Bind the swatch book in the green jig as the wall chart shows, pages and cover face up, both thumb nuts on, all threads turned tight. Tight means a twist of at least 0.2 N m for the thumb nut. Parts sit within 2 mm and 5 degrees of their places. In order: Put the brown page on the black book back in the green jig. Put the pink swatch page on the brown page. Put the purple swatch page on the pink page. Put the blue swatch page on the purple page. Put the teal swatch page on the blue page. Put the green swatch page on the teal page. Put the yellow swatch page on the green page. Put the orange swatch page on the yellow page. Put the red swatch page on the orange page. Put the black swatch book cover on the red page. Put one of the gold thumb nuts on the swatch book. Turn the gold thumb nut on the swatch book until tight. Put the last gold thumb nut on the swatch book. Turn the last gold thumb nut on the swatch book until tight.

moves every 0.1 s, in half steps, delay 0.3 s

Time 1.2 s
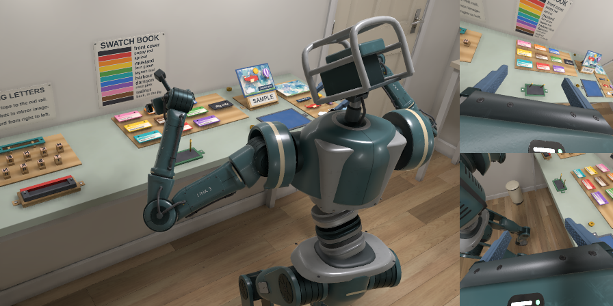C533 R592668608426557464451490586110e682689602 L461661571474547584591483537110e467696481

hold
R500494500 L500494500
R500480500e500480500 L500480500e498480501
R500466500e500464500 L500466500e500466500
R500460500e500460500 L500460500e502460499
R500468500e501466497 L500468500e504466499
R500482500e501478497 L500482500e504480499
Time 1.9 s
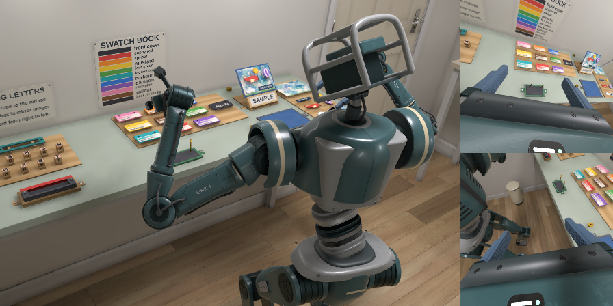C533 R592665608426557464451490586110e682688603 L461657571474547584591483537110e467694481

hold
hold
hold
hold
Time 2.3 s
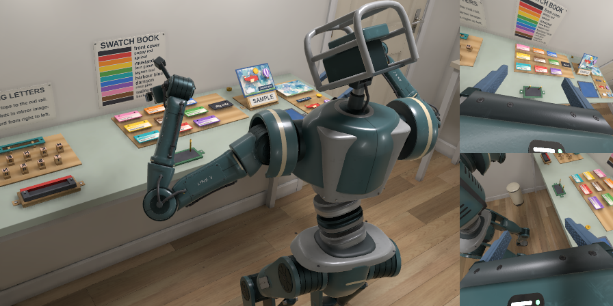C533 R592659608426557464451490586110e682680602 L461652570474547584591483537110e468687481

B500500501
B502501506
B505503515
B508506526
B511509536
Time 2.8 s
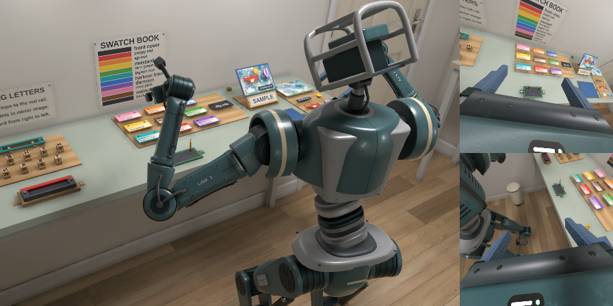C533 R592659608426557464451490586110e682680602 L461652570474547584591483538110e468687480

B513511545
B516512553
B518514561
B519515566
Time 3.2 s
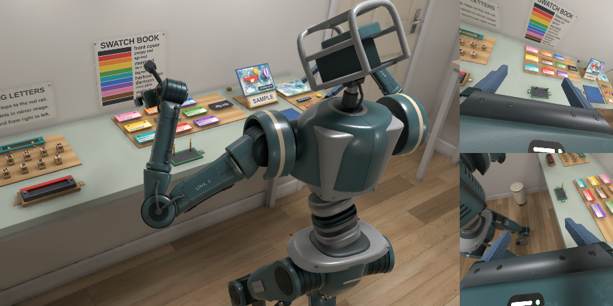C533 R579659610429557458443490581110e672680611 L452652561466547582587483546110e467687474

B520516571
B522518575
B523519577
B523518577
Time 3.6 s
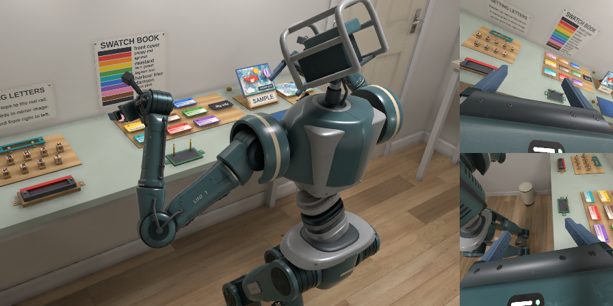C533 R552659612439557445428490569110e644680630 L437652539451547574577483562110e468687457

B522518577
B521518575
B520517571
B519515566
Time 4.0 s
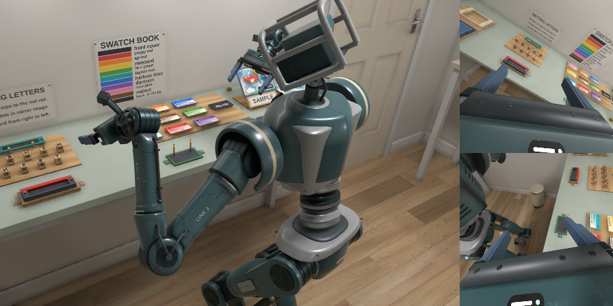C533 R518659606454557432414490550110e604680645 L424652508435547560560483578110e473687436

B518514561
B516512554
B513510545
B511508536
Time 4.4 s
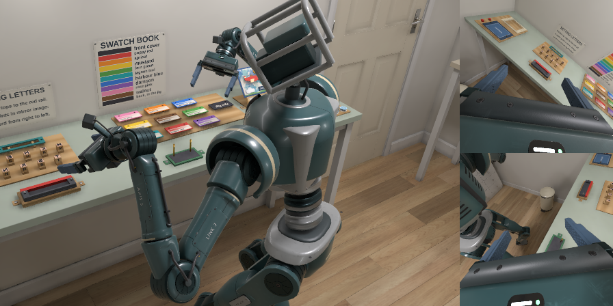C533 R490659594470557423405490530110e564680651 L419652478424547545542483589110e483687418

B508506527
B505504516
B502501506
hold
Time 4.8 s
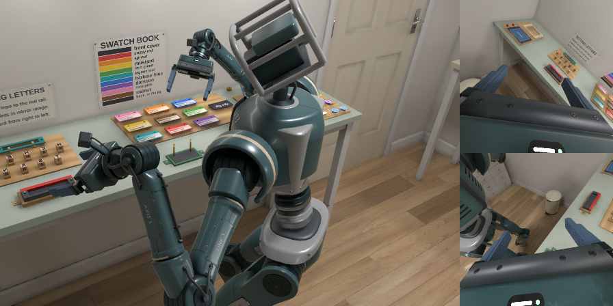C533 R474659584480557420402490517110e537680650 L419652459419547534530483594110e491687407

hold
hold
hold
hold
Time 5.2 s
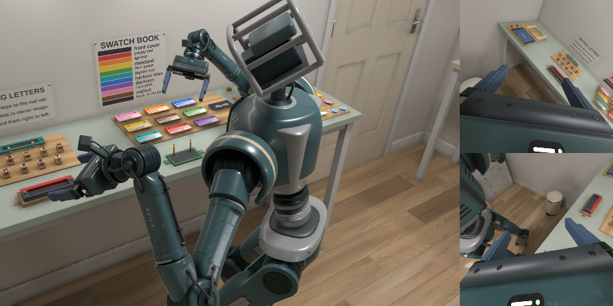C533 R472659582481557420402490516110e532680649 L419652457418547533528483595110e493687405

hold
R493510519499510498500
R485522538501522496500
R483526547500530494500
R482526548500534494500
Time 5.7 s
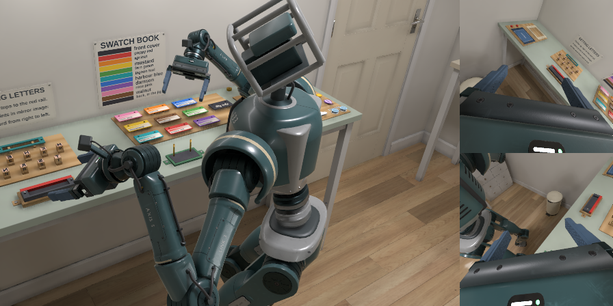C533 R472659582481557420402490516110e532680649 L419652457418547533528483595110e493687406

R481524546500534494500
R482524543499534492500
R485522540499534492500
R485520540500536494500
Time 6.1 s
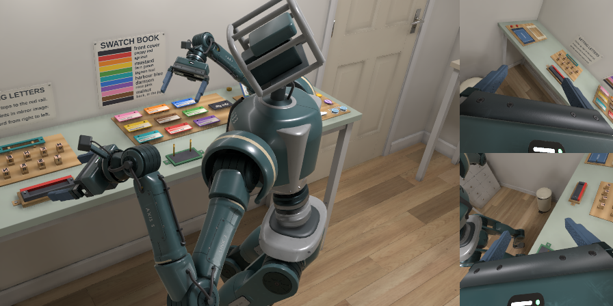C533 R468665592467558425407494536110e542680652 L419652457418547533528483595110e493687406

R485520540500536494500
R487518538502534493500
R486518536502534493500
R488518535500534494500
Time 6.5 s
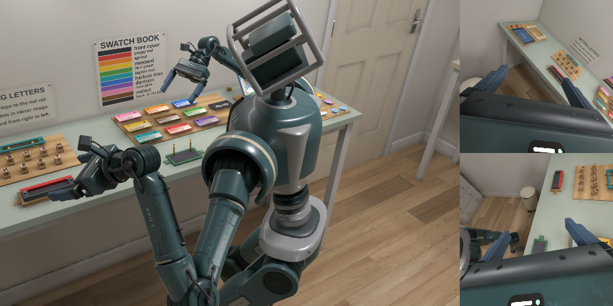C533 R465670601452560436420499560110e552679653 L419652457418547533528483595110e493687406

R488518535500534494500
R488518535500536494500
R488518535499536492500
R491518537499534492500
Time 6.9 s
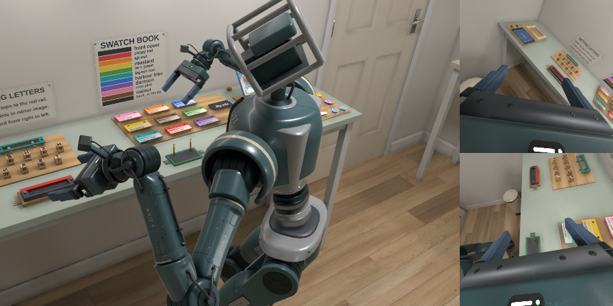C533 R462673609441562449436503577110e559675654 L419652457418547533528483595110e493687406

R491516537500534494500
R490518535500536494500
R490518535500536494500
R492516536502534493500
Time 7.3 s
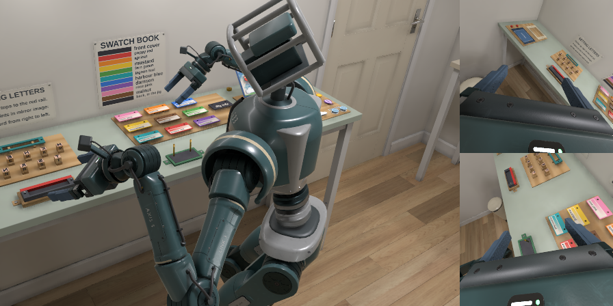C533 R459678618433566467462506592110e562673655 L419652457418547533528483595110e493687406

R492516536501534491500
R492516536499536492500
R492520536500536494500
R493518538500534494500
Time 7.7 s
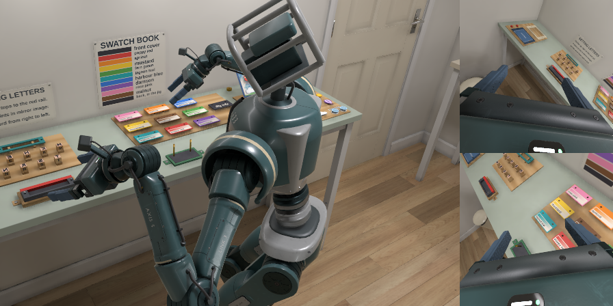C533 R458682626430570486488508599110e562672655 L419652457418547533528483595110e493687406

R493518538500534494500
R492518536500534494500
R494518535499534492500
R496518539499536492500
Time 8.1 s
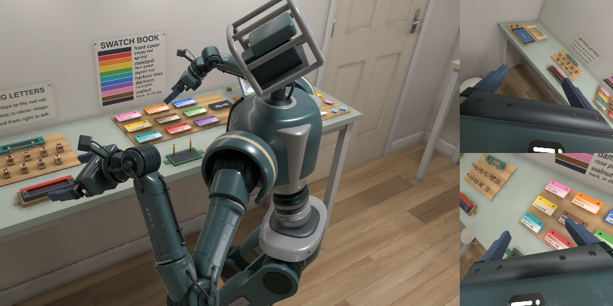C533 R456685633432574503512508599110e558674655 L419652457418547533528483595110e493687406

R494520540502536493500
R494520540502534493500
R494522540499534492500
R493524544500534494500
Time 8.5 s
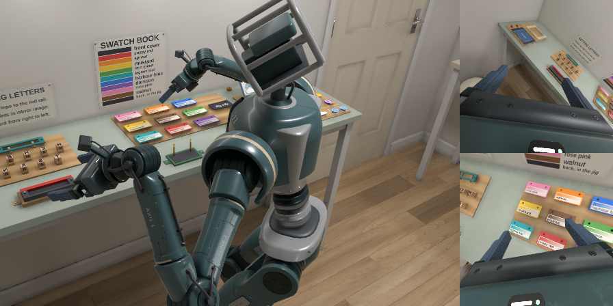C533 R455690642441578521542507591110e552677654 L419652457418547533528483595110e493687406

R494526546500534494500
R494530546500534494500
R492540547500530494500
R492552542500524494500
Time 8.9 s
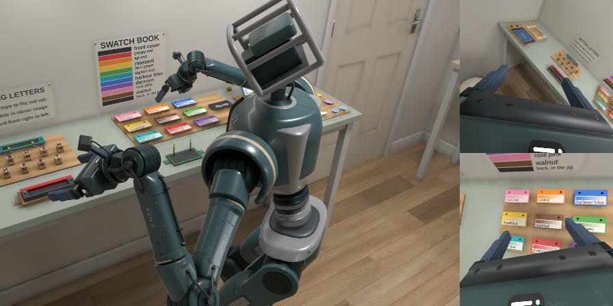C533 R453695652453581536565504576110e546680652 L419652457418547533528483595110e493687406

R496550526501514497500
R497542511
R499524504
hold
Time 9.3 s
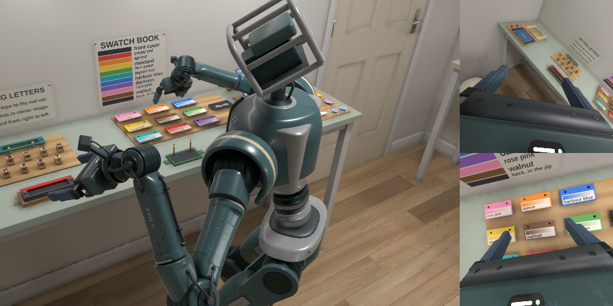C533 R451704662467583545580501559110e540683650 L419652457418547533528483595110e493687406

R500500500500500500500
hold
R498500501
R494514502
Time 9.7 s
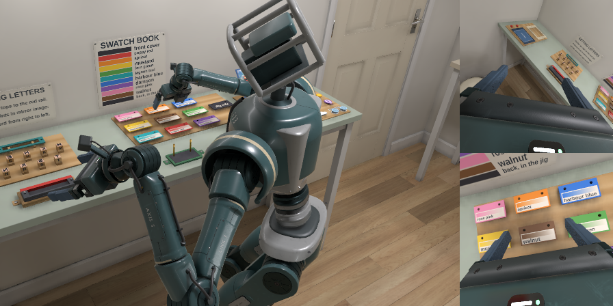C533 R451710664468583546582500558110e541685650 L419652457418547533528483595110e493687406

R490528503
R490538503
R489540504
R491538505
R494532506
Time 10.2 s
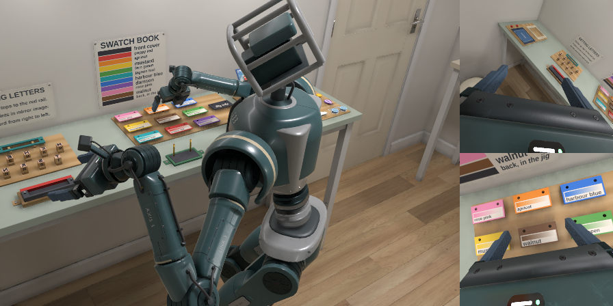C533 R450714664468583546582500558110e541686649 L419652457418547533528483595110e493687406

R495526506
R497520503
hold
R500502500
